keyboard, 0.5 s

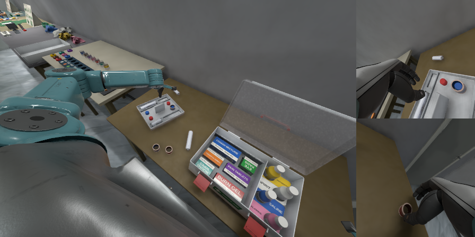R 521 533 -84, 0 100 1, 100 0 2, 52, tips 15 13 125, 21 80 125, 4 80 125. L -108 457 581, -10 99 14, 6 14 -99, 26, tips 15 -26 124, 21 -68 125, 4 -67 125. Base. Camera 592, 0 77 64, 100 0 0

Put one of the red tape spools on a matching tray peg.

L> d59 r21 s30 k2 e20 l4
